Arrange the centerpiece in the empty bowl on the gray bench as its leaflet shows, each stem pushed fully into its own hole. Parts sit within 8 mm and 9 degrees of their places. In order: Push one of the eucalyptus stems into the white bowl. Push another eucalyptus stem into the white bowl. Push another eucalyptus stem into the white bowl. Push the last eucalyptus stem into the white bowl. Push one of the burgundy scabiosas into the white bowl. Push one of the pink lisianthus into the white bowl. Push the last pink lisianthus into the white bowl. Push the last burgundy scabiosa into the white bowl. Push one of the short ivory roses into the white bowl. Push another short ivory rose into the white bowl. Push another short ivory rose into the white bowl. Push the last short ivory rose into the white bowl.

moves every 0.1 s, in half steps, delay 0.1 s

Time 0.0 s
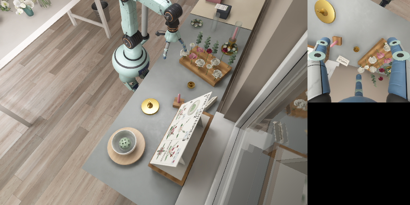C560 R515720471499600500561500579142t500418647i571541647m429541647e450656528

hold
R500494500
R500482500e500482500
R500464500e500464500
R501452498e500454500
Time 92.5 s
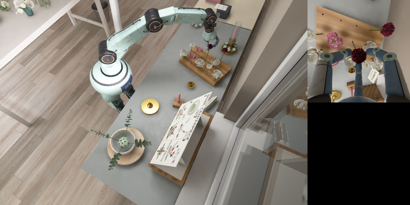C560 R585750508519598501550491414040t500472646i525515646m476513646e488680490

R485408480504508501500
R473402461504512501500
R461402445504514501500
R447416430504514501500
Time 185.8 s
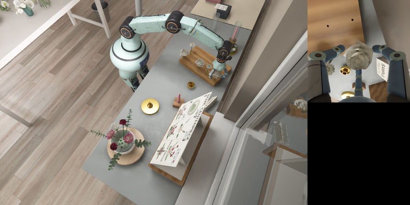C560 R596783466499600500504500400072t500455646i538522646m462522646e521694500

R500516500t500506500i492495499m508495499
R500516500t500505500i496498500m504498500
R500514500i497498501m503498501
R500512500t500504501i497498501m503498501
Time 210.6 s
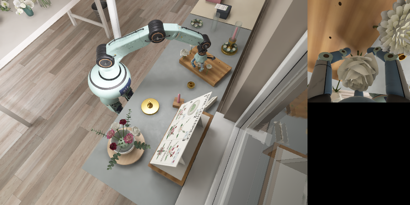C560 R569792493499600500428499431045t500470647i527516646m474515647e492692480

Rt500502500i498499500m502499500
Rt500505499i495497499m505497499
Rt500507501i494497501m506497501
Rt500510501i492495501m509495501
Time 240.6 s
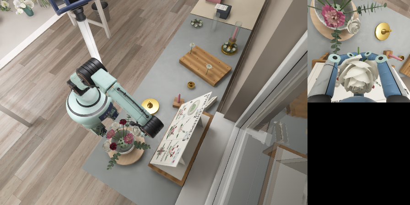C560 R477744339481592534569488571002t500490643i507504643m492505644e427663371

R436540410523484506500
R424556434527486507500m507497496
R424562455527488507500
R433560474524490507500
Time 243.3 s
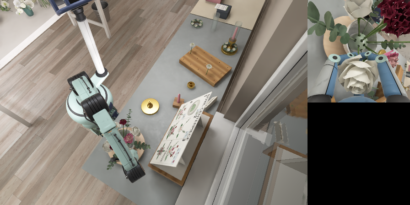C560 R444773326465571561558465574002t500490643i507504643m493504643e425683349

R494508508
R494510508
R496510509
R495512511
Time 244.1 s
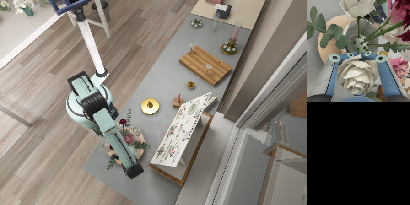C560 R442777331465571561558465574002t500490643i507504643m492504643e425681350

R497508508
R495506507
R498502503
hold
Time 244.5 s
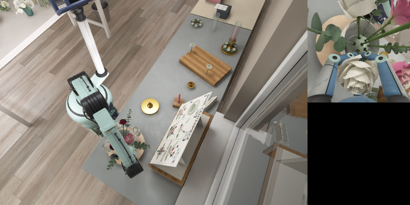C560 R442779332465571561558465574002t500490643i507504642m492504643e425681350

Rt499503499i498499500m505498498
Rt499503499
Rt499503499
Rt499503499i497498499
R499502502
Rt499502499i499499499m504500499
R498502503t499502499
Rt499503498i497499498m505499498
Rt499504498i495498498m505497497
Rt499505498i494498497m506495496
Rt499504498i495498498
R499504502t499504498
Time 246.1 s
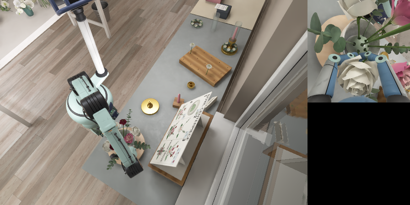C560 R441779332465571561558465574001t500490643i506504642m493505643e425681350

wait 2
R498502503t500502499i498499499m503498498
R499500502t500501500i499500500m500500501
Rt500498500i502501500m498501500
Rt500499500i501501500m499500500
R498498503503502500500t500497500i503501500m498501500
R497494505506502502500t500499500i501500500m500500499
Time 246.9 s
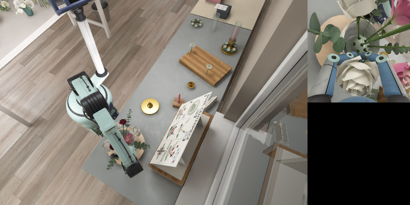C560 R441779332466571562558464573005t500488643i508505643m491506643e425681350

R497492505507500505500t500491501i508504502m492505501
R498494506507500505500t500491502i509505503m491505502
R498494506508500503500t500489502i512507503m489506503
R497494505508500503500t500492502i509505502m491504502
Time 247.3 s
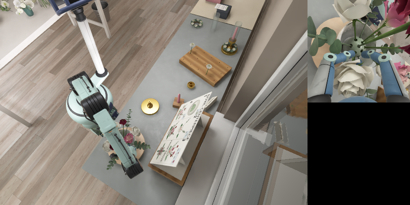C560 R440777334464566565559462571025t500478645i517510645m483511645e425682350

R497492505507500505500t500492501i508505501m492504501
R498492506507500505500t500493501i507504501m493504501
R498494506t500494501i506503501m494503501
R497496505t500494500i506503500m494503500
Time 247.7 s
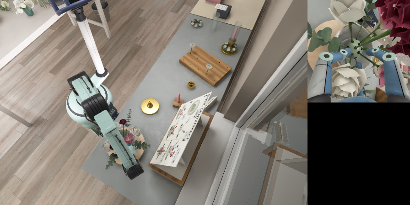C560 R440776335462563568560461570042t500470646i525515646m475515646e425683349

R498494503t500495500
R499494502t500495500i505503500m496503500
R501494498i504502500m496503500
R503492495t500495500i506503500m495503500
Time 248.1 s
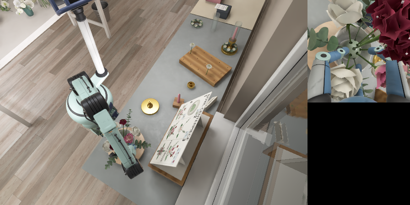C560 R440774335462563568560461570056t500463647i531518646m469518646e425682350

R504492491
R505492489t500495500i505503500m495503500
R506492487t500496500
R506494487t500494500i505503500m495503500
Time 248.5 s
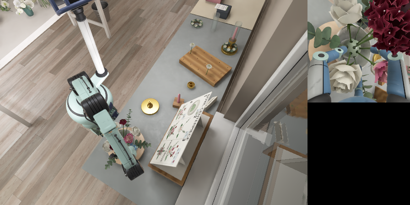C560 R441772333462563568560461570068t500458647i536521646m464521646e425683349

R506496487t500496500
R508494486t500495500i505503500m495503500
R508494486
R506494487t500495500i504503500m495503500
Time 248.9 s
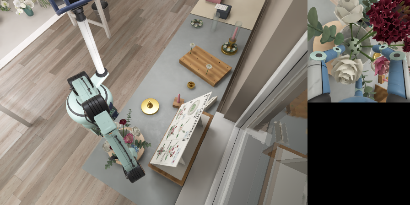C560 R442771330462563568560461570079t500453647i541524646m459524646e425685348

R508492486i503502500m497502500
R509490484
R510490483
R511488481
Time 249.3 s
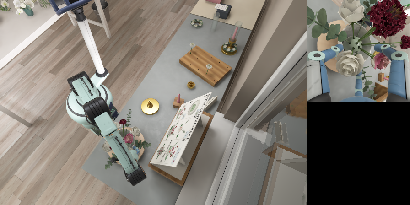C560 R444769326462563568560461570085t500449647i544525646m456525646e426688347

R511486481
R511484481
R506488487
R502496497
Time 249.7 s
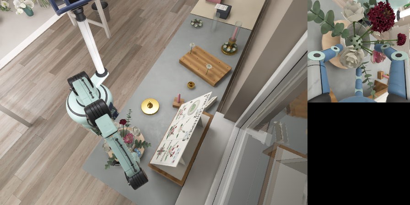C560 R447766323462563568560461570085t500449647i544525646m456525646e426690346

hold
hold
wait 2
R503494495
R504488491
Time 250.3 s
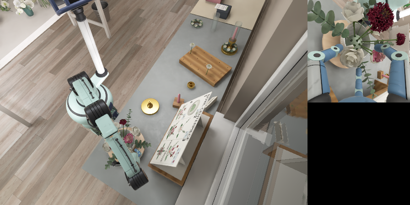C560 R447766323462563568560461569085t500449647i544525646m456525646e426690346

R504482488
R500474490498500499500
R491460496
R475448504497500498500
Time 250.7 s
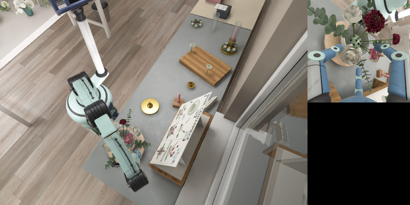C560 R447761320462563568560461570085t500449647i544525646m456525646e426690345

R457444511
R445450515
R446482513502500501500
R457514509503498502500
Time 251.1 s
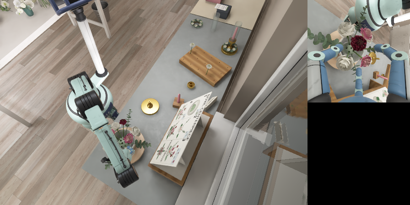C560 R436750323463565567560461570085t500449647i544525646m456525646e419676350

R470522504503498502500
R482516502503500502500
R490508500
R494502501
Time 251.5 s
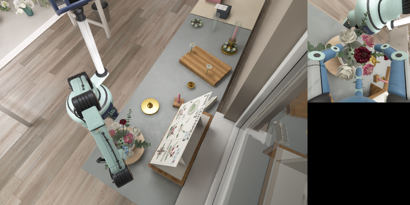C560 R431754324462563568560461569085t500449647i544525646m456525646e417676349

R497498500
hold
hold
hold
R502494497497500498500
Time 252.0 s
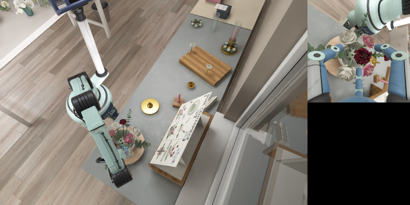C560 R431754324462563568560461569085t500449647i544525646m456525646e417675349

R503488492491500496500
R505480489487500494500
R506474487486500492500
R506464487483500490500
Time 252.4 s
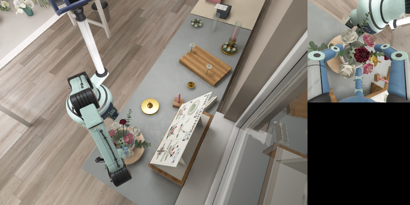C560 R432751322464567564559463572085t500449647i544525646m456525646e416672351

R506452487479500488500
R509432487472500485500
R508418489468500482500
R506410492470500484500
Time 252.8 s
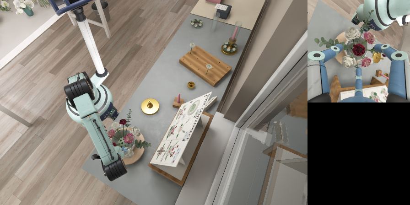C560 R434739318472582550555472578085t500449647i544525646m456525646e410659362

R502412494473500486500
R500428497481500489500
R500444500486500492500
R500466500491500496500
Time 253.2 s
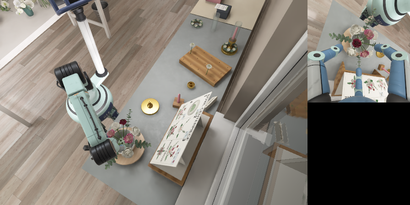C560 R434722317481592534553480583085t500449647i544525646m456525646e404649372

R500478500495500497500
R500490500498500499500
hold
hold
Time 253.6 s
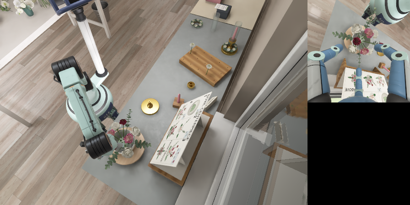C560 R434718317483594530553483583085t500449647i544525646m456525646e403648374

hold
hold
hold
hold
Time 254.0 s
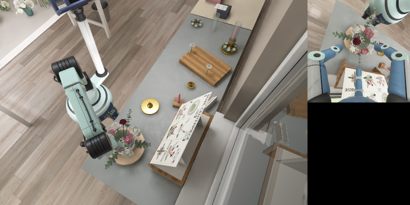C560 R435718317483594530553483583085t500449647i544525646m456525646e404648374

hold
hold
hold
hold
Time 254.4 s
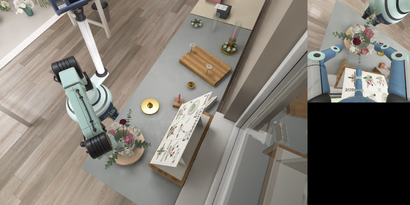C560 R435718317483594530553483583085t500449647i544525646m456525646e404648374

done
